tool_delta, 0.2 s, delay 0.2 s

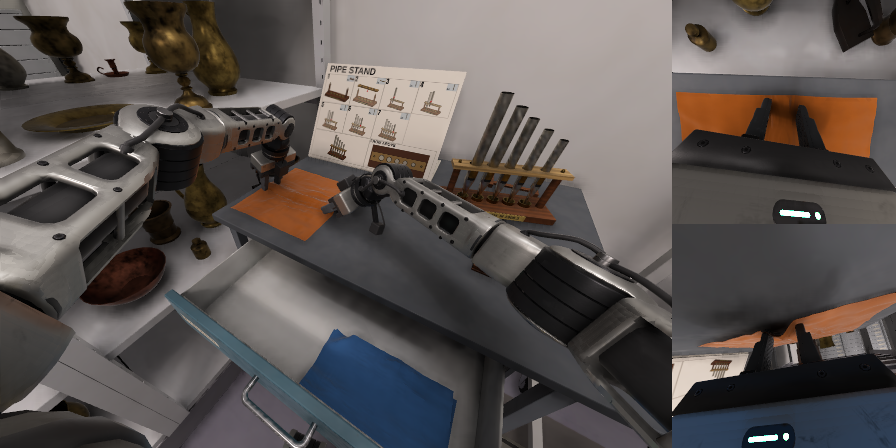R -12 357 502, -56 65 51, -67 0 -74, 32. L -194 357 615, -29 92 27, 67 0 74, 35. Base. Camera 1193, 0 64 77, 100 0 0

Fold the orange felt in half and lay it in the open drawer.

R504499504500502500482 L498501506500499500481 B500500500
